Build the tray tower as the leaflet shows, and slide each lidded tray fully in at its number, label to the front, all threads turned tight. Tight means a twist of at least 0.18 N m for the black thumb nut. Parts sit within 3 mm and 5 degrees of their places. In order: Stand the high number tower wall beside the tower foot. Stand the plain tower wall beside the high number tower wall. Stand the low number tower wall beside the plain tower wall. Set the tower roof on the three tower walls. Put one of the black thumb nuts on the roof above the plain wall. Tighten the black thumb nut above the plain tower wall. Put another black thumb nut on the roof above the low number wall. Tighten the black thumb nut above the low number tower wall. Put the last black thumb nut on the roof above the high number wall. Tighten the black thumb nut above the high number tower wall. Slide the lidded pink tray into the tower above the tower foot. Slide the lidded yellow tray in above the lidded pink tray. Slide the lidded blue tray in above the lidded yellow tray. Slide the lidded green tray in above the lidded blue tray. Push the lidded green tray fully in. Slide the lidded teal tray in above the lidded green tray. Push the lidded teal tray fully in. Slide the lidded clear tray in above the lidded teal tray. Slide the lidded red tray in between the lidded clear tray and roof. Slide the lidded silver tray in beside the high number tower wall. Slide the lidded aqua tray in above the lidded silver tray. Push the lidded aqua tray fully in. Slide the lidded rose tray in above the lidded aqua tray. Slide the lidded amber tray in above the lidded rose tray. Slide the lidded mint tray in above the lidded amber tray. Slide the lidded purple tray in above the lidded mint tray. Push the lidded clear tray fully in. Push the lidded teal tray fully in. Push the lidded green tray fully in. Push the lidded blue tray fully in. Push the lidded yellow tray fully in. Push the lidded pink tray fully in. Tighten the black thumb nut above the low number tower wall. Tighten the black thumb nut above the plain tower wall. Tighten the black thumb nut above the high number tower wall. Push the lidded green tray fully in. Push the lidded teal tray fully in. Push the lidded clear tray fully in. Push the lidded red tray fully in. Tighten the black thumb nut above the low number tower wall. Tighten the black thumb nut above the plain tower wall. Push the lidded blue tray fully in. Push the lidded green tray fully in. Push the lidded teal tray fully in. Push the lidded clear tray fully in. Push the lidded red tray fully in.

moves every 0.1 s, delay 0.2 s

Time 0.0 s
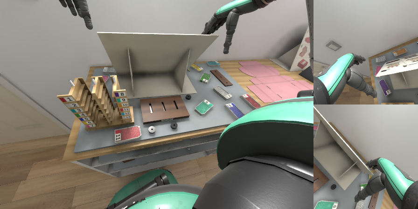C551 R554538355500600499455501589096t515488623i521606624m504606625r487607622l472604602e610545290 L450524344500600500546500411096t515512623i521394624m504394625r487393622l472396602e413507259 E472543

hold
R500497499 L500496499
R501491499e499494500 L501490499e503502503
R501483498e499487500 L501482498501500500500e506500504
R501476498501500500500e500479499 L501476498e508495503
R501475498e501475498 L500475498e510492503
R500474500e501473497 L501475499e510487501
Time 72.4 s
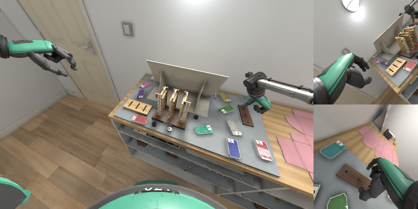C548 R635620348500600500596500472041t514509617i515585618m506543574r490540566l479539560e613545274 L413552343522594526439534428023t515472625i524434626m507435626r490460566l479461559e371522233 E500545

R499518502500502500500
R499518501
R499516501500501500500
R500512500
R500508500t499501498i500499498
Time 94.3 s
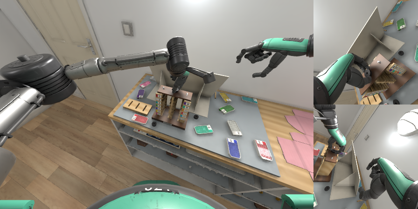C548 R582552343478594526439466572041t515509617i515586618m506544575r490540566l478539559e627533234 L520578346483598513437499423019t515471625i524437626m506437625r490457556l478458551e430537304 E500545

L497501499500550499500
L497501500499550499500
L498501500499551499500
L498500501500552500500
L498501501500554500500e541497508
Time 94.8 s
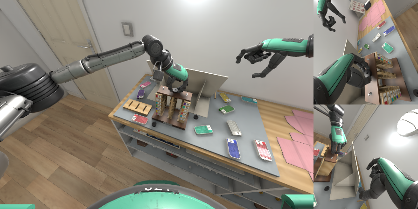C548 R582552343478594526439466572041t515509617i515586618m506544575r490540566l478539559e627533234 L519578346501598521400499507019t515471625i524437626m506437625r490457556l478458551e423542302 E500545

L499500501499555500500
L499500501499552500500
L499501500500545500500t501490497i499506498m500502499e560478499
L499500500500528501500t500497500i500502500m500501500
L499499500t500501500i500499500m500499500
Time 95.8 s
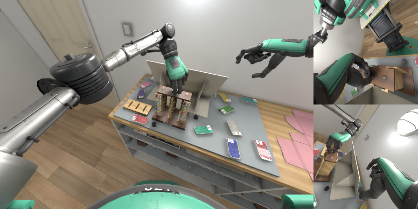C548 R582553343478594526439466572041t515509617i515586618m506544575r490540566l478539559e627533234 L519579346520598505472500596023t515474625i524436626m506436625r490457556l478458551e457536304 E500545

Ll500501503
Lt501500499r500501507l501501505
L499500500l501501504
Lt500499500l501501504
Lr500500502
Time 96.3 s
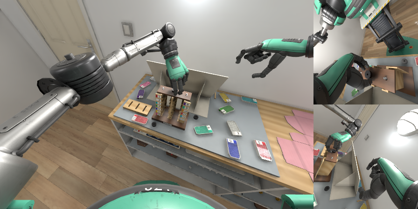C548 R582553343478594526439466572041t515509617i515586618m506544575r490540566l478539559e627533234 L519578346520598505472500596034t515478625i524429626m506429625r490459561l478460555e457536304 E500545

Lm501500500r500500502
Ll500500501
hold
Li500501500
L500499500500496500500e493497502
L501499500499477503500e470498504
L502500500498457505500
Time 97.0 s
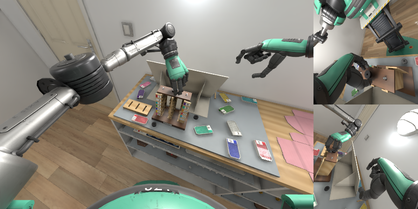C548 R582553343478594526439466572041t515509617i515586618m506544575r490540566l478539559e627533234 L519578346520598505472500596033t515477625i524429626m507429625r490459566l479461559e457536304 E500545

L502499500496447505500e445502500
L501499500495444504500
L501500500494444502500e457490496
L501500501493445501500
L500499501493447500500
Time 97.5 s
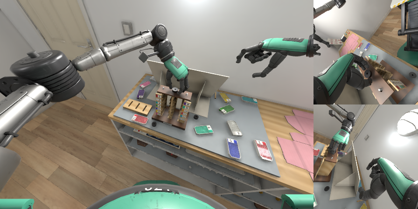C548 R582552343478594526439466572041t515509617i515586618m506544575r490540566l478539559e627533234 L520578347505599510415499553033t515477625i524430626m507429625r490459566l479461559e436535305 E500545

L500500501494450499500e480474493
L500500500497453498500
L499500499499456499500
L500499499500457499500t500496500i500505500m500503500
L501499499500455500500t500494500i500507500m500505500e511490501
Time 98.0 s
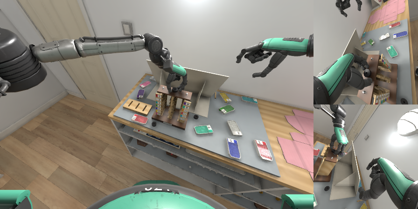C548 R582552343478594526439466572041t515509617i515586618m506544575r490540566l478539559e627533234 L519578347500600500411500454033t515477625i524430626m507429625r490459566l479461559e422519300 E500545

L501499500500452500500t500494500i500507500e517502505
L501499501500448499500t500494500i500507500m500505500
L500500500500447500500t500495500i500503500m500505500
L500500500500463501500t500497499i499503499m499502499
Lt501493497i499503498m499504498r500500498l500500498
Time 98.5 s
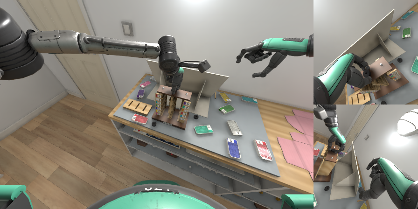C548 R582552343478594526439466572041t515509617i515586618m506544575r490540566l478539559e627533234 L519578347501600500469500405021t515472625i524437626m507433626r490459566l479461559e429516301 E500545

L499501499500515500500t502489496i499505498m499505497r500500497l501500497
L499500499499541500500t502491498i499503499e469506497
L498499500499551500500t501491498i499504499r500500497l501499497
L498499500500550500500t499491498r500500497
L500499500500548499500l500500498e479517498
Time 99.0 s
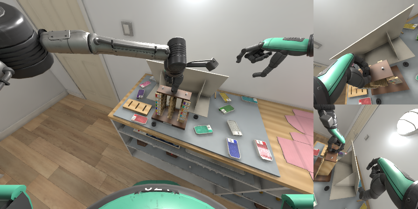C548 R582552343478594526439466572041t515509617i515586618m506544575r490540566l478539559e626533234 L519578346500600499473499404017t516469624i524439625m506435625r490459563l479461557e430517302 E500545

L501499501500546499500i500505498r500500497l500500498
L501499501500545499500
L500498501500546499500t498491497r500499497l500499498
L499498501500548499500
L500499501500550499500
